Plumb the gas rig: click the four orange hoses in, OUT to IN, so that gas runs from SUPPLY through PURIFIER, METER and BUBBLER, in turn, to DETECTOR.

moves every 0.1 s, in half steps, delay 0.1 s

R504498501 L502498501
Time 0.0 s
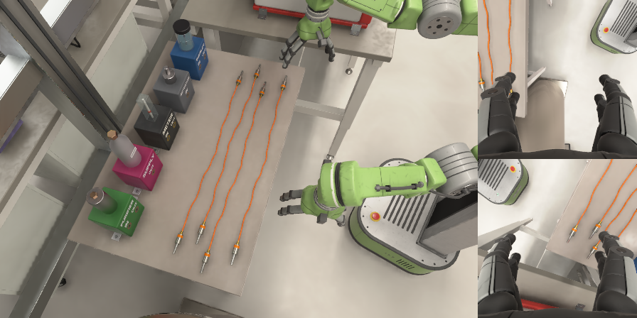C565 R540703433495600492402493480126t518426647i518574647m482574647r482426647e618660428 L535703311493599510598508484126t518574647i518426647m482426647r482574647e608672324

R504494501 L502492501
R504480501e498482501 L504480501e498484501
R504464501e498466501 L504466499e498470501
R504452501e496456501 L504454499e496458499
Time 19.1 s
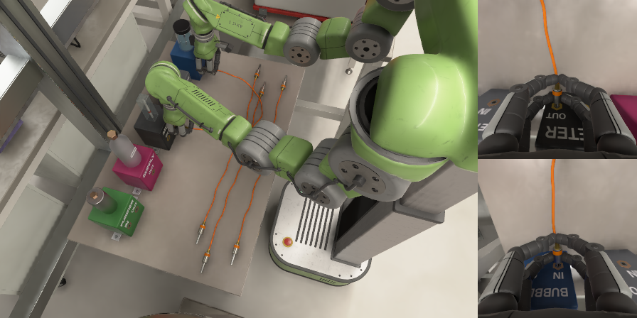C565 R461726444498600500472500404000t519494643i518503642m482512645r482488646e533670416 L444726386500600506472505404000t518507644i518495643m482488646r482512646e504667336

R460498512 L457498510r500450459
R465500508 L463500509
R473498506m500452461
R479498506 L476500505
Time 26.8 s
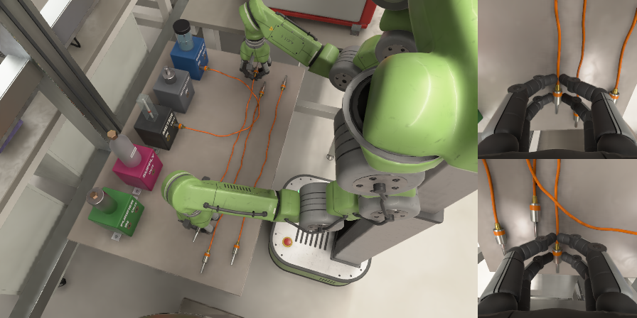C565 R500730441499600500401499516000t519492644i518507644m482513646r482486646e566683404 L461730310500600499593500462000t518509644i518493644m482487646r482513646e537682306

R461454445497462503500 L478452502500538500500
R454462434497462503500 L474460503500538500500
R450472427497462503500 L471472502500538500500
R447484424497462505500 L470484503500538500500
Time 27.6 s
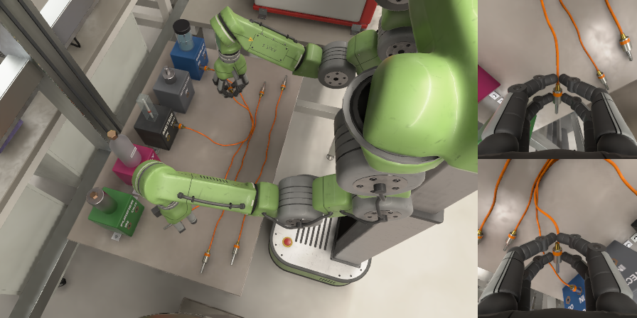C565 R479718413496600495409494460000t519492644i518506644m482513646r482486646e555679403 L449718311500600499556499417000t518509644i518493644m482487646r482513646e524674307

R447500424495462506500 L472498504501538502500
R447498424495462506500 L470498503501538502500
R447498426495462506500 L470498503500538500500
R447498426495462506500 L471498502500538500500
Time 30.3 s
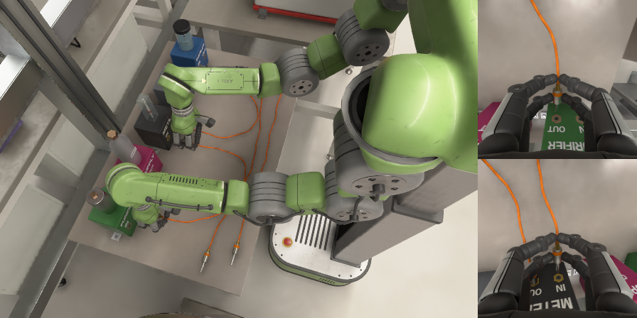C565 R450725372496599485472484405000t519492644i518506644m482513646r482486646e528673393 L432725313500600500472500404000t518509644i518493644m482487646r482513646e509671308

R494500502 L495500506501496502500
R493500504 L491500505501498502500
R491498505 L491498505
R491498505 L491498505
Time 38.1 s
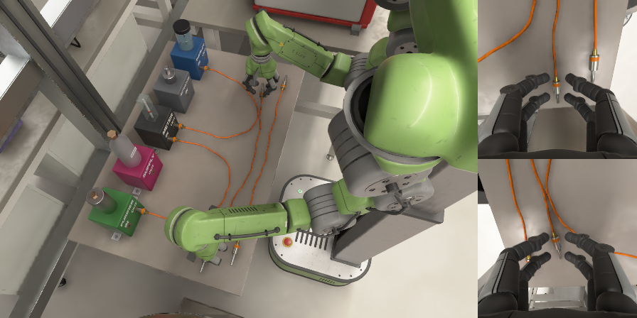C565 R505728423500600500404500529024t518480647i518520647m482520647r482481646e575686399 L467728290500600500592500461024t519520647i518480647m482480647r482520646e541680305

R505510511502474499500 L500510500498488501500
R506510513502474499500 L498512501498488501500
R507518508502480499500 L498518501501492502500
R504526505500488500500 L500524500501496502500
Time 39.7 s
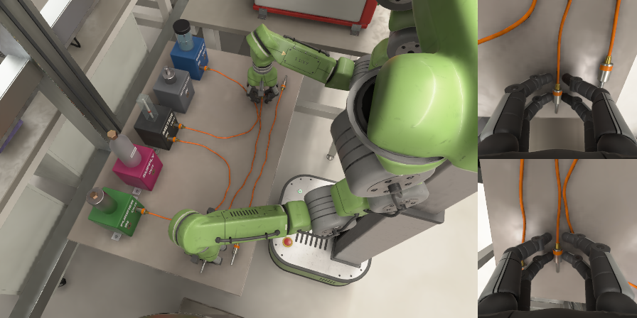C565 R506736421500600501400500505013t518485647i518514647m482515647r482486647e578687399 L466736290500600499596500471011t519514647i518486647m482485647r482515647e541683305

Rt500511495i500485493m500482492r500517492 L498504501t500488494i500516492m500519491r500482491
R500502500t500511495i500485493m500481491r500519491 L500500500t500489495i500515493m500520491r500480491
R502500501t500509496i500487494m500480491r500521491 L502498499
R502494499 L502494499
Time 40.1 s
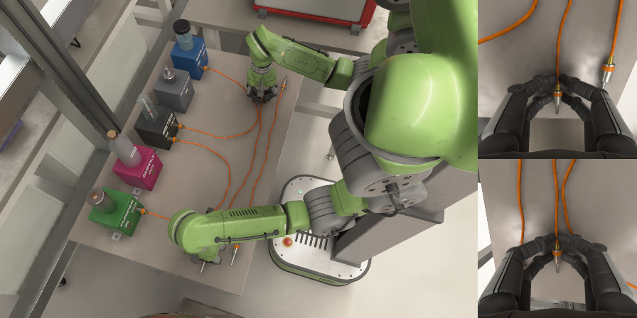C565 R506736421500600502400500505000t518491645i518507644m482513646r482487646e578687399 L466736290500600499596500471000t519509645i518492644m482487646r482514646e541683305

R499480496500498500500 L500480500500506500500
R493466492498496501500t500509496 L498466501500512500500
R483458478499490502500e492498502 L494456502500522500500e491478498
R470452461499482502500 L489452505500532500500
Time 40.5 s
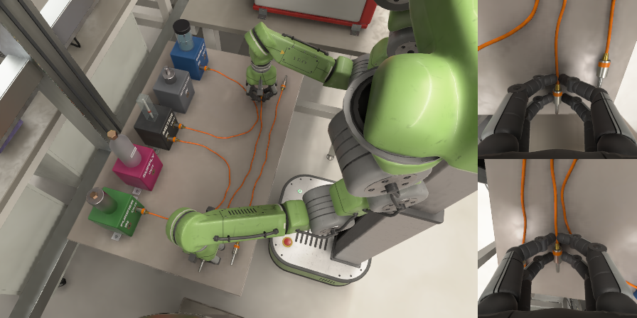C565 R505732420500600501400500504000t518491645i518507644m482513646r482487646e577686399 L466732290500600499594500467000t519508645i518492644m482487646r482514646e541682305

R455450444497474503500 L481452508500538500500
R445454433495468504500i500487494 L473454508500538500500
R441462426495464504500 L465460510500538500500
R440472424495462506500 L464472511500538500500
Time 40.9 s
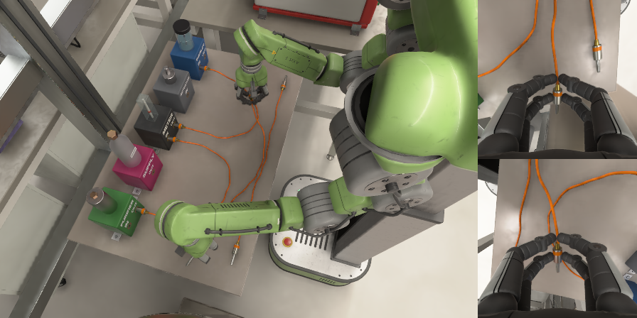C565 R495722409498600499401498485000t518491645i518507644m482513646r482487646e569684401 L461722292499600499582500443000t519508645i518492644m482487646r482514646e536677304

R440484424495462506500 L464484511502538499500
R441494426493462506500 L464492511500538500500
R441498426493462506500 L464496511500538500500
R441498426493462506500 L462498513500538500500
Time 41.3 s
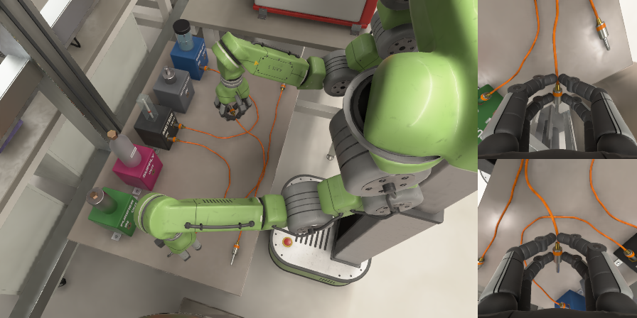C565 R481718392495600495410494457000t518491645i518507644m482513646r482487646e557683399 L453718294500600499562500422000t519508645i518492644m482487646r482514646e527673303

R441498426493462506500 L462500513500538500500
R439500426496462507500 L464498511501538502500
R438500424496462507500 L464498511501538502500
R441498426493462506500 L464498513500538500500
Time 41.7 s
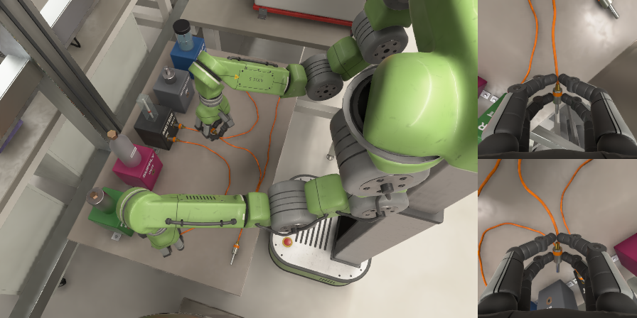C565 R468718375494599491426489433000t518491645i518507644m482513646r482487646e543681395 L444718297500600500536500407000t519508645i518492644m482487646r482514646e519671303

R441498426493462506500 L464498513500538500500
R439500426494462508500 L464498513501538502500
R439502428494464508500 L468502511501538502500
R442506431493466506500 L472506510500538500500
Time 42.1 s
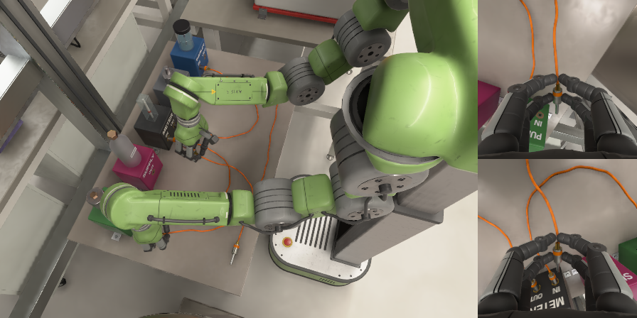C565 R454719357494599485449484415000t518491645i518507644m482513646r482487646e530675388 L435718299500600500508500400000t519508645i518492644m482487646r482514646e511669304

R452516441495470506500 L479512508500538500500
R462522455495478506500 L487520506501536502500
R478524475495488506500 L493522504501526502500
R493522490497494503500 L499520504500516500500
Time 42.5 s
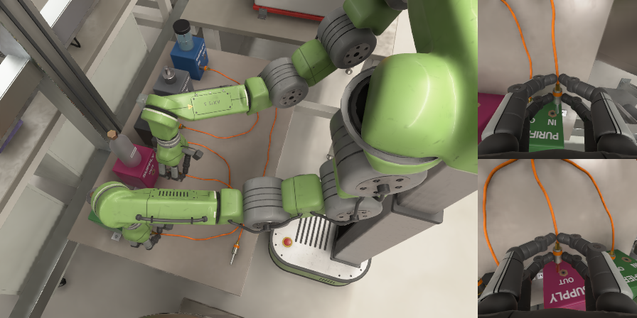C565 R443722344495598481470481407000t518491645i518507644m482513646r482487646e519668381 L429722301500600500479500402000t519508645i518492644m482487646r482514646e507668304

R500514500 L503510503
R501506504 L504506501
hold
hold
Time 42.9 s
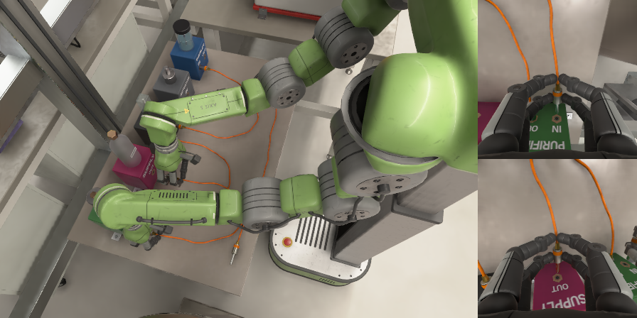C565 R441725342495598480473479406000t518491645i518507644m482513646r482487646e518667381 L429725301501600500472500404000t519508645i518492644m482487646r482514646e506669304

hold
hold
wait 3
R499498504501502504500 L499498504501500502500
R495500506502502506500 L495498506501500504500
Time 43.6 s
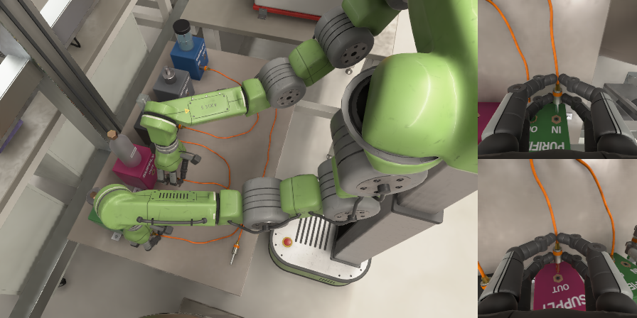C565 R441725342494598480472479406000t518491645i518507644m482513646r482487646e518667381 L429725301500600500472500404000t519508645i518492644m482487646r482514646e506669304

R493500506 L493498504
R492498507 L491498505
R491498505 L489498505
R491498505 L489498505
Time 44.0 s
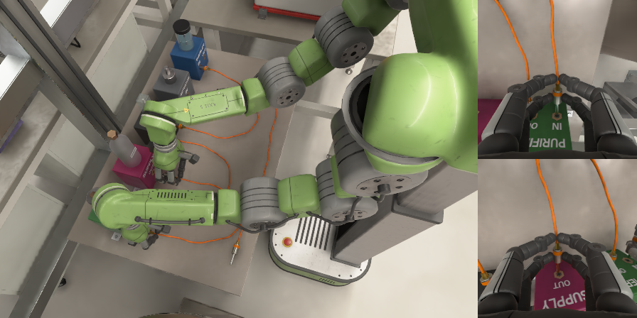C565 R439726343492598481472479406000t518491645i518507644m482513646r482487646e517667381 L427726302499600501472500404000t519508645i518492644m482487646r482514646e505669304

R491498505 L493498504
R493498504 L493496504
R495498504 L495498504
R495496506 L497498503
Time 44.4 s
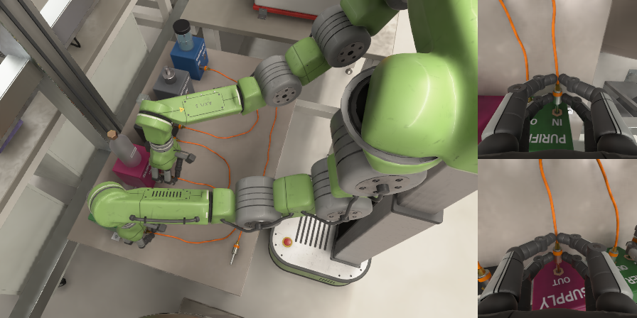C565 R437726344492598481472479406000t518491645i518507644m482513646r482487646e515665381 L424726303499600501472500404000t519508645i518492644m482487646r482514646e503668304

R499498504
hold
hold
hold
R499498502t500519490i500475485m500467481r500533481 L499498502t500481489i500526484m500532482r500468482
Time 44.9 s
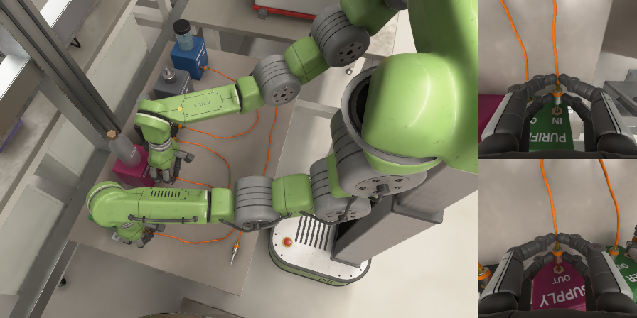C565 R436726344492598481472479406000t518491645i518507644m482513646r482487646e515665381 L424726303499600501472500404000t519508645i518492644m482487646r482514646e502667304

R493498504t500530480i500461469m500453465r500546465 L493498504t500470480i500540469m500545466r500454466
R489498505t500532477i500459464m500450459r500549459 L487498506t500468477i500543464m500548461r500451461
R484498509i500460465r500549459 L483498507t500468477
R478498511i500461466 L479498508m500548461
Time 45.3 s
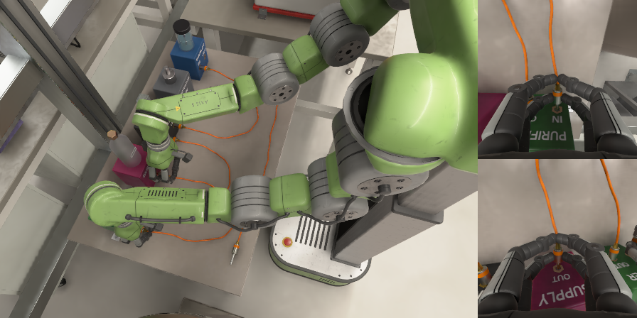C565 R435726344492598481472479406000t518493644i518503642m482513646r482489646e513663381 L422726303499600501472501404000t518507644i518493644m482488645r482513645e500667305

R474498510m500450459 L478498509
R476500509 L478498509
R470498513 L473498508i500540466
R465498514 L465498510
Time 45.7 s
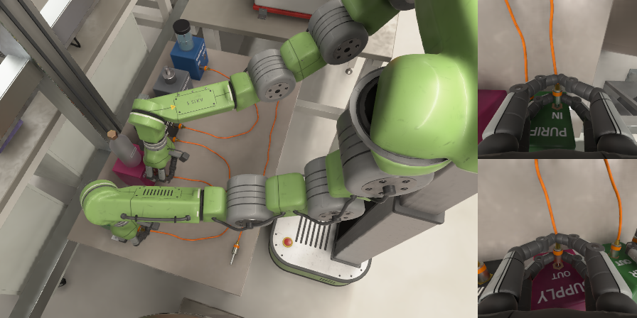C565 R433726345493598480472479406000t518493644i518503642m482513646r482489646e510660381 L420726304499600501472501404000t519506644i518495643m482488645r482512645e497665305

R459498516 L464500513
R464500513 L468500511
R472498512
R478500509 L479498508
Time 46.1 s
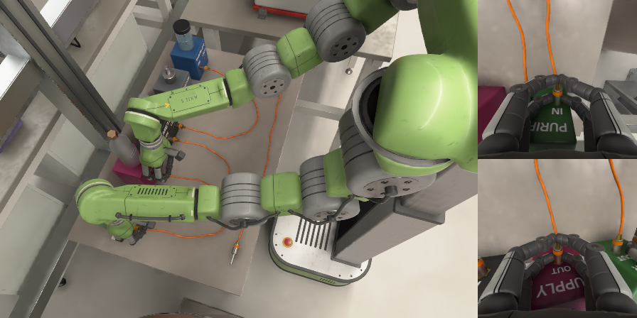C565 R430726346493598480472479406000t518493644i518503642m482513646r482489646e506656380 L418726305500600501473501404000t518506644i518495643m482488645r482513645e493664305

R485498506 L487498506
R493498504 L493498504
R499498504 L499496502
R501498504 L502496501
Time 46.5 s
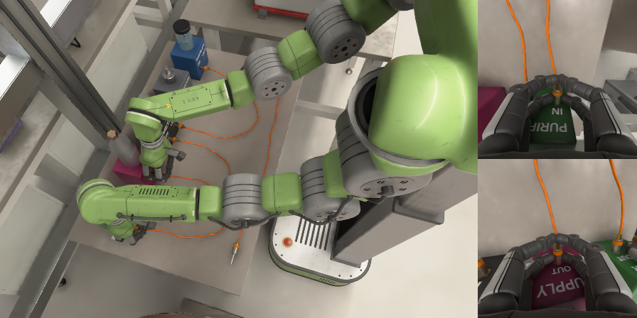C565 R430726346492598481472479406000t518493644i518503642m482513646r482489646e508658381 L418726305499600501472500404000t518506644i518495643m482488645r482513645e495665305

R503498503 L503496503
hold
hold
hold
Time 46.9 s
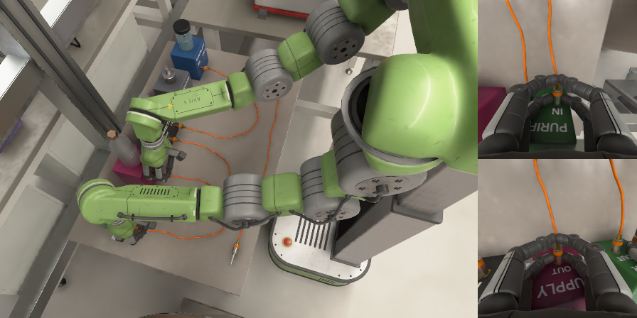C565 R430726346492598481472479406000t518493644i518503642m482513646r482489646e509660381 L418726305499600501472500404000t519506644i518495643m482488645r482513645e496665305

hold
Lr500451461
hold
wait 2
Rt501529479i500463470m500452462r500547463 L502498501t500471479i500538469m500546464r500453464
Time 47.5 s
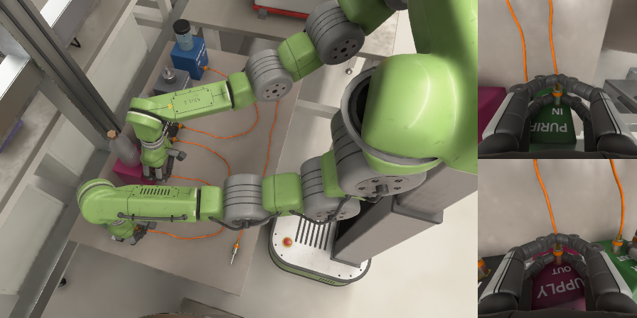C565 R430726346492598481472479406000t518493644i518503642m482513646r482489646e510660381 L418726305499600501472500404000t519506644i518495643m482488645r482513645e497666305

R501498502t500517489i500478485m500466479r500532480 L501498502t500484490i500523485m500532481r500468481
Rt500496499i500504500m500493496r500505496 Lt500505500i500497500m500505497r500494497
R503498503t501486502i500518504m500508500r500490500 L502496501t500515503i500483504m500490501r500509501
R503494503t501485503i500521505m500510501r500489501 L504494501t499516503i500480505m500489501r500510501
R507488502t500489503i500520505m500510501r500489502 L506490500i500482504m500489501r500509501
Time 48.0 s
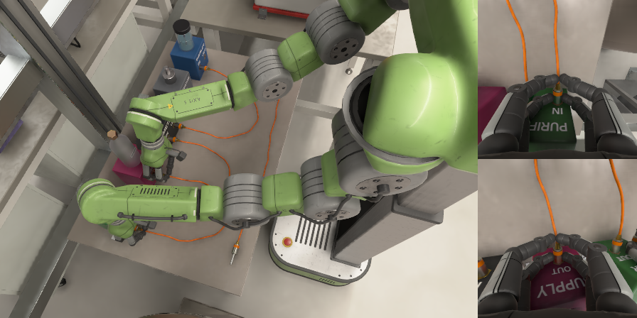C565 R430726346492598481472479406004t518488644i518508643m482515646r482486645e509660381 L418726305499600501472500404004t519512645i518492643m482486645r482515646e496665305

R513478500t500497500i500507501m500505500r500495501 L512480499t500503501i500494501m500496501r500504501
R518470499i500499500m500501500r500499500 L518470497t500499500r500501500
R525470501500502500500t500501500m500499500r500501500 L522468496500494500500i500502500m500501500r500499500
R530474504500506500500i500498500 L526474495500488500500
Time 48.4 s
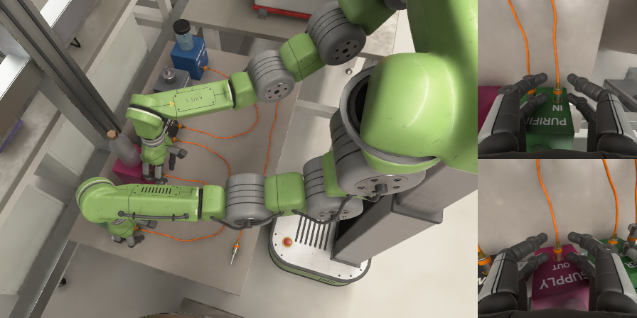C565 R432722346492598481472479406030t518478646i518524647m482524646r482477647e511661381 L420722304499600501472500404030t518522647i518477647m482477647r482523647e498665305

R537484512501514498500m500499500 L529484492500478500500
R545492524501522496500 L533492490500468500500
R554498541503530495500 L536498489500462500500
R561498553503536495500t500502500i500498500m500498500r500502500 L540498488499460498500t500498500i500502500m500502500r500498500
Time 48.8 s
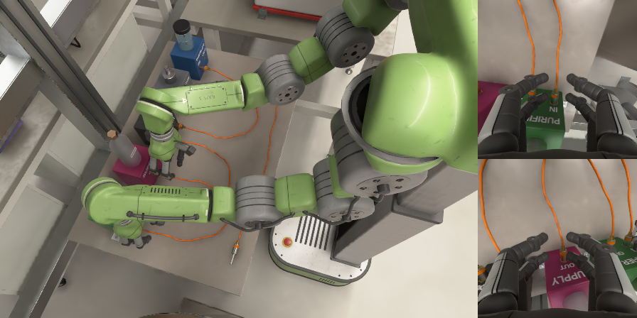C565 R440718349491598482462480410028t518478647i518522647m482523646r482478647e519668383 L426718302498600501488501401027t518522647i518478647m482478647r482522647e504667304

R568500561502538493500t500504498i500493498m500494498r500506498 L544498487499462498500t500496498i500506498m500505498r500494498
R572502569502538493500t500501500i500498500m500498500r500502500 L548498486500462500500t500499500i500501500m500502500r500498500
R573502570502538493500 L552502485500462500500
R573504570502538493500 L551502483499462498500
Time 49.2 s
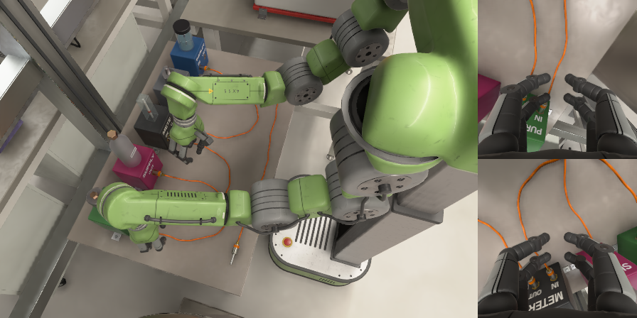C565 R454718361490599486438483423021t518481646i518518646m482519646r482481646e532677390 L435718299498600500518501402021t518519646i518482646m482481646r482519646e512670304

R573506570502538493500e532516516 L552504485499462498500e541502498
R573508570504540493500 L552506485499462498500
R575510570503540495500 L551508483500462500500
R575512570502538493500 L551510483500462500500
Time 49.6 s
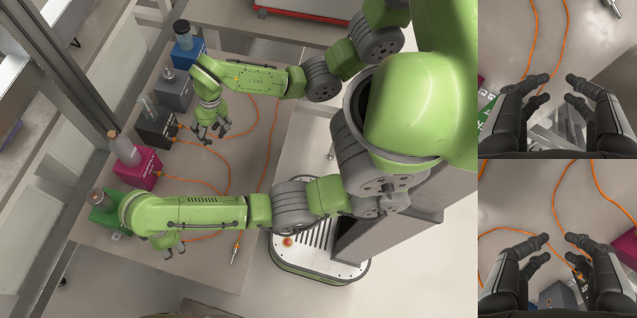C565 R469719377491599490418487445024t518480647i518519647m482520646r482480647e547683396 L446719295499600500546500411024t518520647i518480647m482480647r482520647e522672303

R573512572504538493500 L552510485501462498500
R573514572504538493500 L552512485501462498500
R573514570504538493500 L551512483499462498500
R573516570504538493500 L551512483500462500500
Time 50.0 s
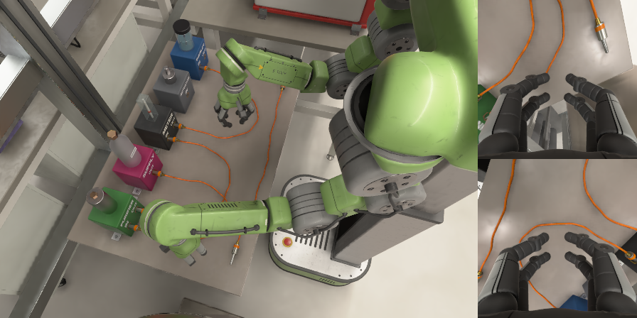C565 R485722392493600494405491471024t518480647i518519647m482520646r482480647e562686400 L457722292499600501570501428024t518520647i518480647m482480647r482520647e532675303

R570514569502538493500 L549512483500462500500
R570514569502540493500 L549512483499462498500
R567512564505538494500 L544510485499462498500
R561512557505536494500 L538510487499462498500
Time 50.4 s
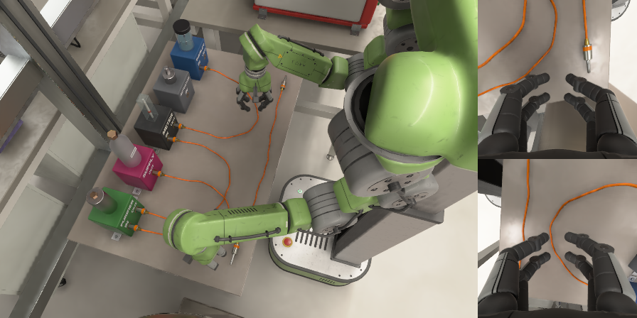C565 R501724407496600497400496500024t518480647i518519647m482520646r482480647e576686400 L468725288499600500588501452024t518520647i518480647m482480647r482520647e542678305

R546510545502534493500 L528508490500462500500
R532508532503528495500 L519504494500464500500
R520504519503518497500 L512504497499474498500
R509502510501508498500 L506502498499484498500
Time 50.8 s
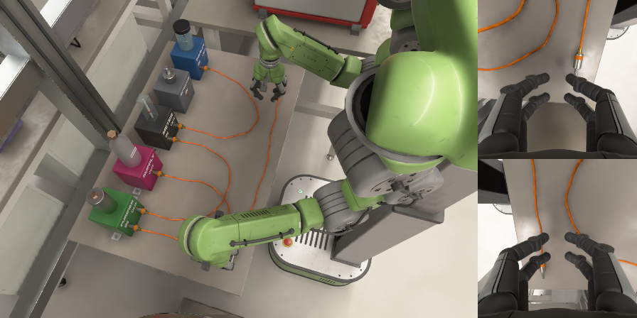C565 R511726417499600499403499524024t518480647i518519647m482520646r482480647e583686397 L474726286499600500598501479024t518520647i518480647m482480647r482520647e547679306

R503502503 L502500499
hold
hold
hold
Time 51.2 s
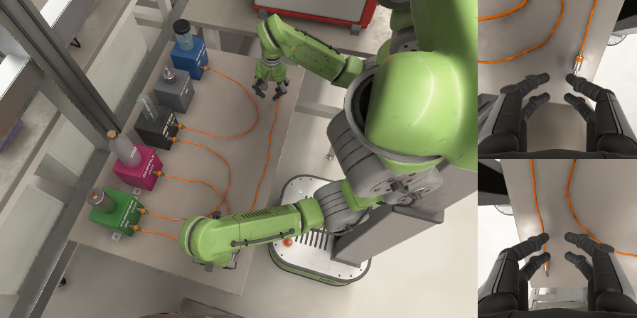C565 R512727418500600500404500528024t518480647i518519647m482520646r482480647e583686397 L475727285500600500599500486024t518520647i518480647m482480647r482520647e547680306

hold
hold
R500500500
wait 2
R502500499
hold
B499499500
B495492500
B487480500
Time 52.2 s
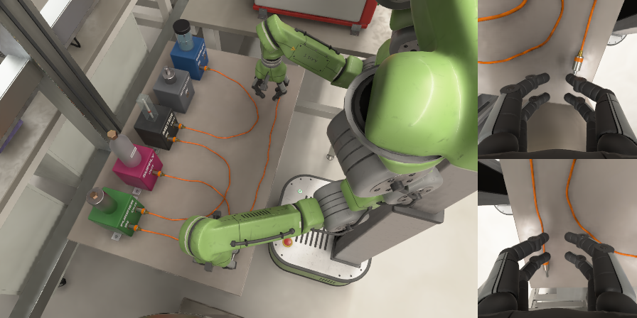C565 R512727418500600500404500528024t518480647i518519647m482520646r482480647e583686397 L475727285500600500599500486024t518520647i518480647m482480647r482520647e547680306

B480470500
L511492509499500502500 B479469500
B484476499
hold
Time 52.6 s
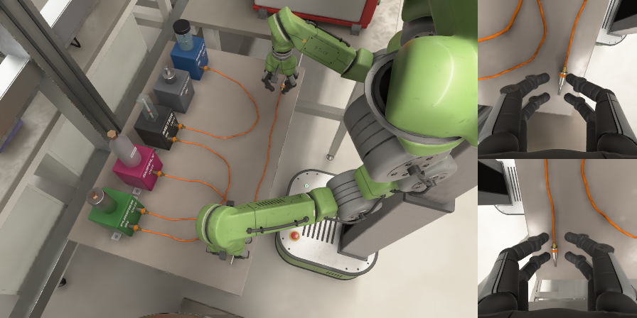C565 R522727427500600500404500528024t518480647i518519647m482520646r482480647e593686405 L485727294500600500599500486024t518520647i518480647m482480647r482520647e558679315

hold
hold
hold
hold
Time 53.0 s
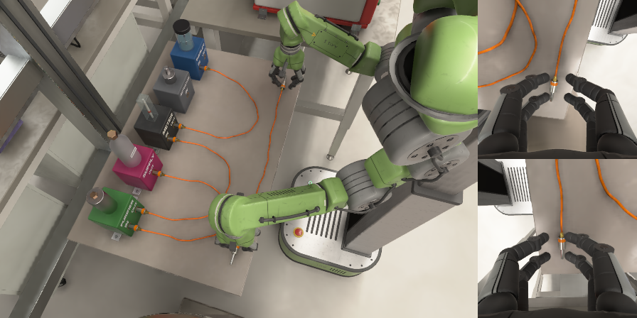C565 R525727429500600500404500528024t518480647i518519647m482520646r482480647e595686408 L487727296500600500599500486024t518520647i518480647m482480647r482520647e559680317

hold
hold
hold
hold
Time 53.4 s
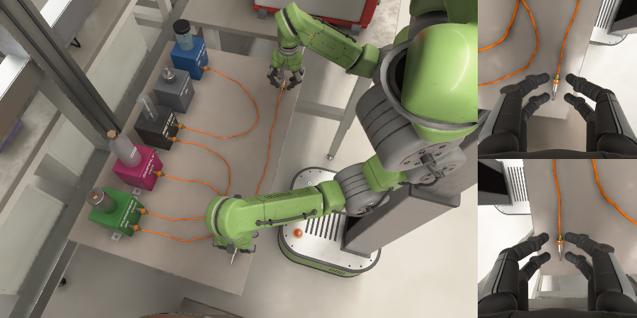C565 R525727429500600500404500528024t518480647i518519647m482520646r482480647e595686407 L487726296500600500599500486024t518520647i518480647m482480647r482520647e560680317

hold
R495504497 L497508497500508500500
R496510501502500499500 L500510500500516500500
R499512502 L503510503498518501500
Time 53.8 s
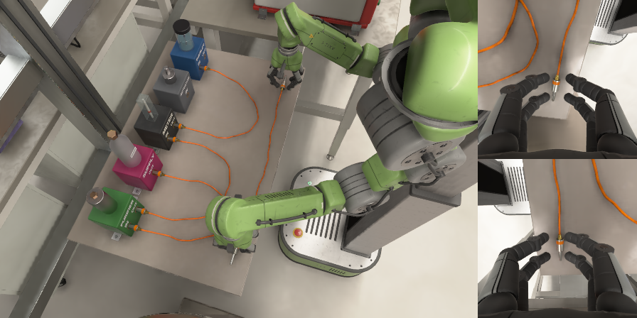C565 R524727429500600500404500528024t518480647i518519647m482520646r482480647e595686407 L487727296500600500599500483024t518520647i518480647m482480647r482520647e560680317

R499512502502498499500 L503512503498518501500
R499520502 L502522501500514500500
R498530501 L502532499500510500500
R498530499 L499534498
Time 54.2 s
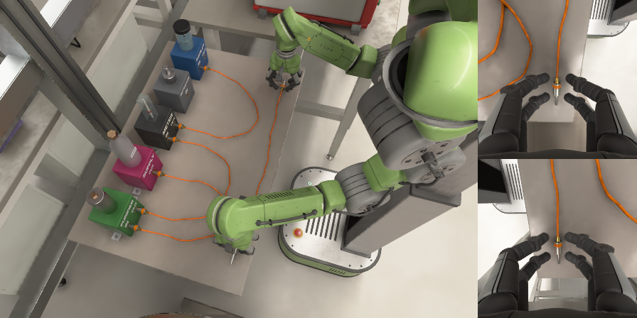C565 R524731430501600501404500527024t518480647i518519647m482520646r482480647e595687408 L487731296500600499596500471024t518520647i518480647m482480647r482520647e560681317

R499524498t500503500i500497500m500498500r500503500 L500528500t500497500i500503500m500503500r500497500
R502516499t500505500i500495500m500496500r500505500 L502516499t500494500i500506500m500505500r500495500
R502508501t500505500i500495500m500495500r500505500 L504508499m500505500r500495500
Rt500505500i500495500m500495500r500505500 L504510499t500494500i500506500m500505500r500495500
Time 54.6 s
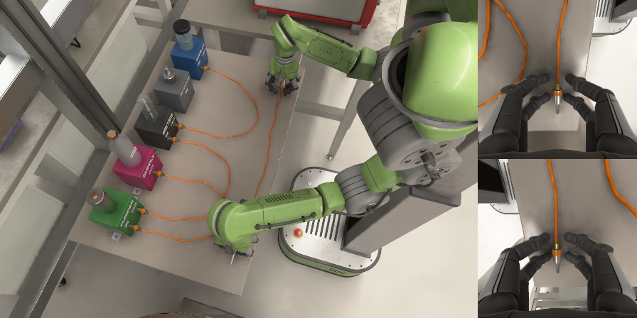C565 R523736429500600501404500527019t518482647i518518647m482518646r482482647e595688408 L487736296500600499595500469021t518519647i518481647m482482647r482518647e560682317

R502508499t500505500i500495500m500495500r500505500 L502512501t500494500i500506500m500505500r500495500
R502506499t500502500i500497500m500498500r500502500 Lt500497499i500504499m500503499r500497499
Rt500505498i500493497m500493497r500508497 L501510502t500492497i500509496m500510496r500490496
Rt500509496i500487494m500485494r500514494 Lt500488494i500515492m500518492r500483492
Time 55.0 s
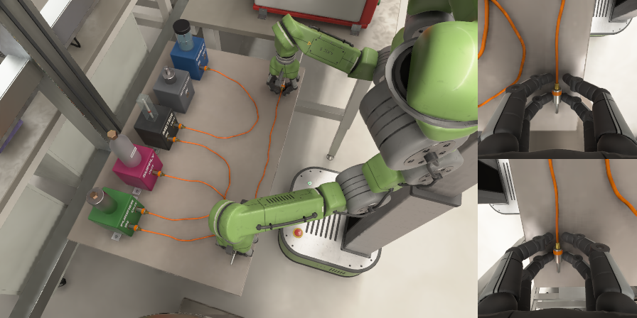C565 R523736429500600501404500527011t518487647i518514647m482515647r482486647e595688408 L487736296500600499595500469012t518515647i518487647m482485647r482514647e560682317

R500502500t500512494i500483492m500480491r500519491 L500506500t500488494i500515492m500520491r500481491
Rt500510495i500486493m500479491r500520491 L500504500t500491496i500513494m500520491r500480491
R502494499t500509496i500486494 L501498502500500500500
R500480500500498500500 L500484506500502500500
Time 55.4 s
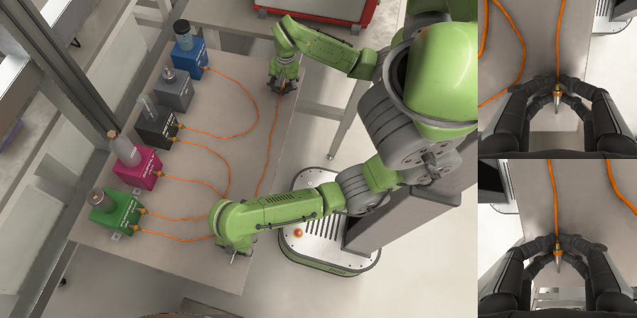C565 R523736429500600501404500527000t519492644i518508644m482514646r482487646e595688408 L487736296500600499595500469001t518509644i518492644m482487646r482513646e561682317

R496466501500494500500 L498468515500506500500
R493458504500486500500 L493456540502514501500
R488452508500478500500 L488452564504520501500
R478450511500470500500 L482450582504528501500
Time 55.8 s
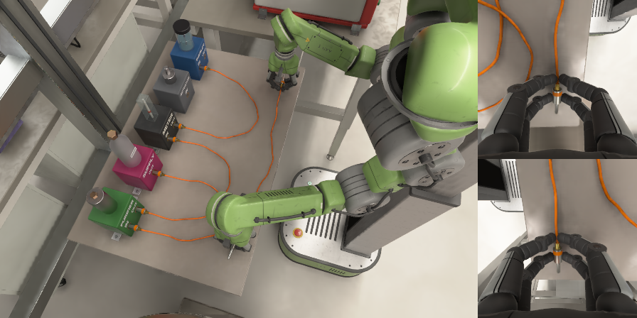C565 R522730430500600501402500522000t519491645i518508644m482514646r482487646e593687408 L486731301500600499593500464000t518509644i518492644m482487646r482513646e560681317

R467454516500464500500 L481452591505536503500
R460464520500462500500 L480464594505538503500
R456474521500462500500 L480474595507538502500
R452484522500462500500 L480486595507538502500
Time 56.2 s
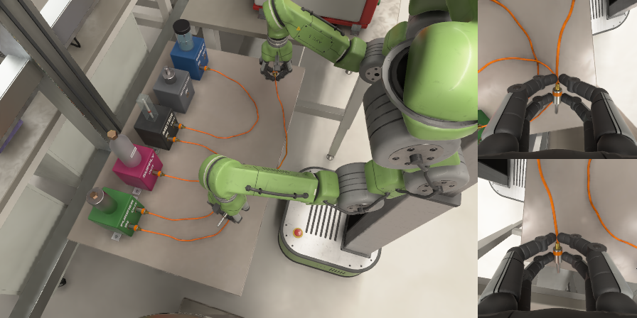C565 R515720433500600501400500496000t519491645i518508644m482514646r482487646e585684411 L481721320498600502582503442000t519509645i518492644m482487646r482513646e557678316

R452494522500462500500 L478494596507538502500
R450498523500462500500 L478498596506538500500
R450498523500462500500 L480498595507538502500
R452498522501462502500 L480500595507540502500
